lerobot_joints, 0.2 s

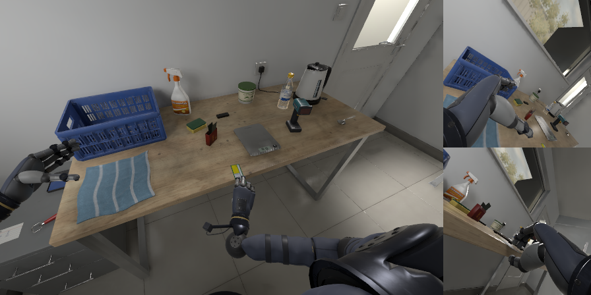R joints 6 34 -60 104 -75 -93 102, 465 -252 2, 73 -47 -50, 42 -27 87, 22, tips 15 28 124, 24 66 125, 6 65 125, -10 40 66, -22 40 59. L joints 14 41 -3 102 112 -40 17, 563 216 251, 12 -99 -10, -97 -9 -21, 96, tips 15 12 123, 21 -106 124, 4 -106 125, -13 -107 122, -28 -104 102. Torso joints 725. Camera 126 -31 590, 67 -28 -69, -38 -92 0
{"right_j1.pos": 5.7, "right_j2.pos": 33.7, "right_j3.pos": -59.5, "right_j4.pos": 104.0, "right_j5.pos": -74.7, "right_j6.pos": -92.7, "right_j7.pos": 102.0, "right_grip.pos": 23, "right_thumb_x.pos": 15.2, "right_thumb_y.pos": 28.1, "right_thumb_z.pos": 124.3, "right_index_x.pos": 23.7, "right_index_y.pos": 65.7, "right_index_z.pos": 125.1, "right_middle_x.pos": 6.4, "right_middle_y.pos": 65.1, "right_middle_z.pos": 125.1, "right_ring_x.pos": -9.9, "right_ring_y.pos": 40.2, "right_ring_z.pos": 65.9, "right_little_x.pos": -21.8, "right_little_y.pos": 39.5, "right_little_z.pos": 59.1, "left_j1.pos": 14.0, "left_j2.pos": 41.5, "left_j3.pos": -3.2, "left_j4.pos": 102.2, "left_j5.pos": 111.6, "left_j6.pos": -39.6, "left_j7.pos": 17.3, "left_grip.pos": 100, "left_thumb_x.pos": 15.0, "left_thumb_y.pos": 11.9, "left_thumb_z.pos": 123.1, "left_index_x.pos": 21.1, "left_index_y.pos": -105.6, "left_index_z.pos": 124.2, "left_middle_x.pos": 4.0, "left_middle_y.pos": -106.2, "left_middle_z.pos": 125.3, "left_ring_x.pos": -12.6, "left_ring_y.pos": -106.9, "left_ring_z.pos": 121.5, "left_little_x.pos": -28.1, "left_little_y.pos": -104.4, "left_little_z.pos": 102.2, "t1.pos": 724.7}

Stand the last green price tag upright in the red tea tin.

{"right_j1.pos": 6.2, "right_j2.pos": 32.3, "right_j3.pos": -59.0, "right_j4.pos": 102.9, "right_j5.pos": -74.5, "right_j6.pos": -93.5, "right_j7.pos": 101.3, "right_grip.pos": 16, "right_thumb_x.pos": 15.2, "right_thumb_y.pos": 31.5, "right_thumb_z.pos": 123.7, "right_index_x.pos": 23.7, "right_index_y.pos": 61.9, "right_index_z.pos": 125.0, "right_middle_x.pos": 6.4, "right_middle_y.pos": 60.2, "right_middle_z.pos": 125.1, "right_ring_x.pos": -9.9, "right_ring_y.pos": 40.1, "right_ring_z.pos": 65.7, "right_little_x.pos": -21.6, "right_little_y.pos": 39.5, "right_little_z.pos": 59.2, "left_j1.pos": 14.0, "left_j2.pos": 41.5, "left_j3.pos": -3.2, "left_j4.pos": 102.1, "left_j5.pos": 111.6, "left_j6.pos": -39.6, "left_j7.pos": 17.3, "left_grip.pos": 100, "left_thumb_x.pos": 15.0, "left_thumb_y.pos": 11.9, "left_thumb_z.pos": 123.1, "left_index_x.pos": 21.1, "left_index_y.pos": -105.6, "left_index_z.pos": 124.2, "left_middle_x.pos": 4.0, "left_middle_y.pos": -106.2, "left_middle_z.pos": 125.3, "left_ring_x.pos": -12.6, "left_ring_y.pos": -106.9, "left_ring_z.pos": 121.5, "left_little_x.pos": -28.1, "left_little_y.pos": -104.4, "left_little_z.pos": 102.2, "t1.pos": 724.7}
